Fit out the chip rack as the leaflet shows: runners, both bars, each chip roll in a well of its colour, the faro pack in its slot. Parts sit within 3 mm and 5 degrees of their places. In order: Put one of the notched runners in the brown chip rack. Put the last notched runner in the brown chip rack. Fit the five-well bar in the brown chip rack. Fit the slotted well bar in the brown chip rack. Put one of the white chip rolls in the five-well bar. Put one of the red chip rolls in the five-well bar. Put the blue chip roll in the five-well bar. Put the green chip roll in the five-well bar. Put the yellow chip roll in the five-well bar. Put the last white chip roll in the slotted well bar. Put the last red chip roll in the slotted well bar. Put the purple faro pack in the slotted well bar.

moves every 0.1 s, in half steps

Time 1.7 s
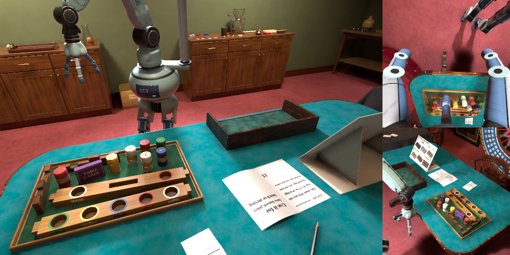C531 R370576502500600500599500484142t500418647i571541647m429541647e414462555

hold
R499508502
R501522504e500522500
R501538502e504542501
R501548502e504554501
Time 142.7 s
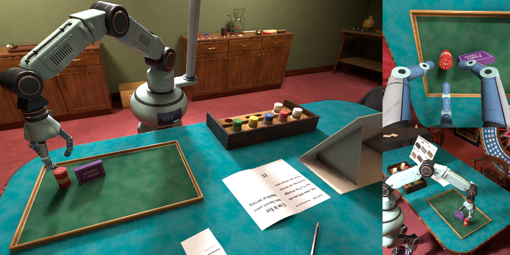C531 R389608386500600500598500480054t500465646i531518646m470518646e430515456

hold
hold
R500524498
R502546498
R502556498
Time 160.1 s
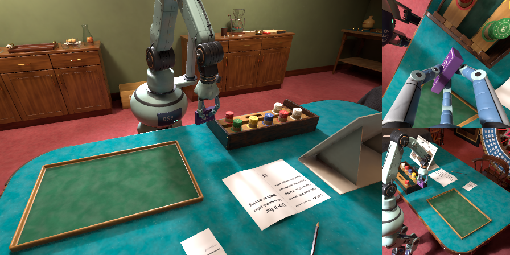C531 R516602454498598519543518411021t500485650i516512648m484513648e481481494

R612490562508504501500
R614490562508504501500
R616490564508504499500
R614488564508504499500
R614488564508504499500
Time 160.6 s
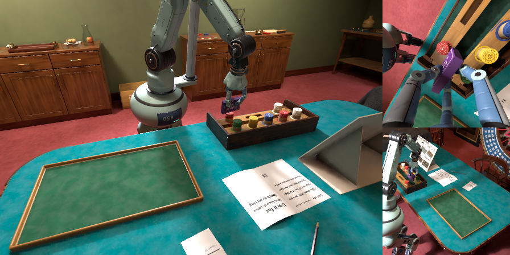C531 R546599472497597525540524411021t500485650i516512647m484513648e492484496

R616490564506506499500
R614494562506504499500
R609500561508504499500
R594514553508504499500
R574528542
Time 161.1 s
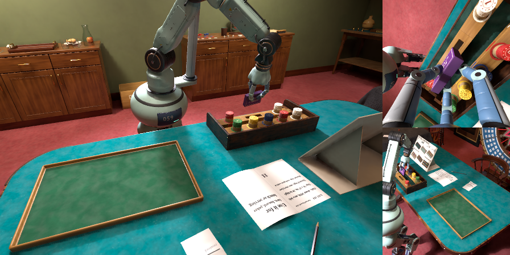C531 R572599487497595530536529411021t500485650i516512647m484513648e508491497

R547542525504502499500
R524552512
R511554504
R504548499
R500530500
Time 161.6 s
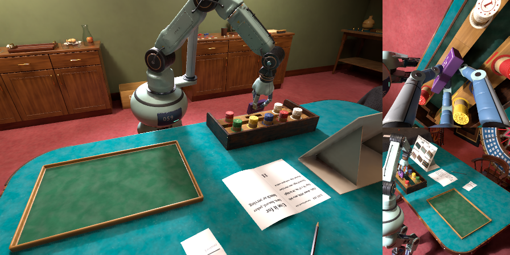C531 R579613491497595532536531412021t500485650i516512647m484512648e517499495

hold
hold
hold
R500502498
R500506498504502501500
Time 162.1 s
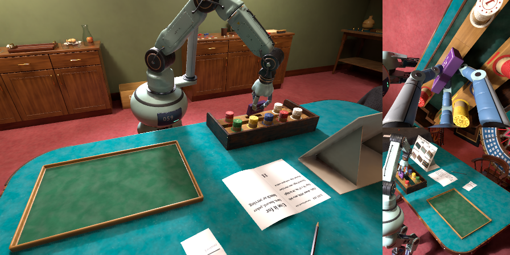C531 R579614491497595532535531412021t500485650i516512647m484512648e517499495

R500510498507502503500
R499512496507502503500
R499512496504500501500
R500512498
R498508498
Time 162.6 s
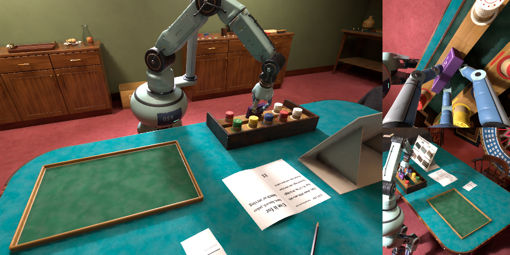C531 R578616490496593536534535413021t500485650i516512647m484512648e519502493

R495502495
R494500491
R499502494499502506500
R506504499496504513500
R508506501492504513500
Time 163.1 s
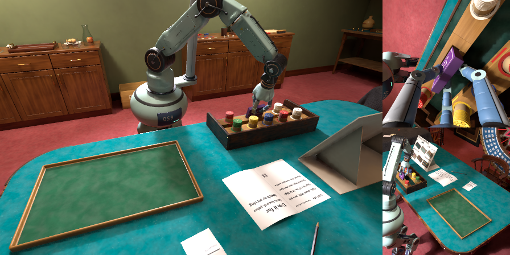C531 R578618489491594534530535411021t500485650i516512647m484512648e521504492

R505506505489502506500
R502504510486500498500
R498504511481500495500
R498506511481500493500
R498508511483500495500
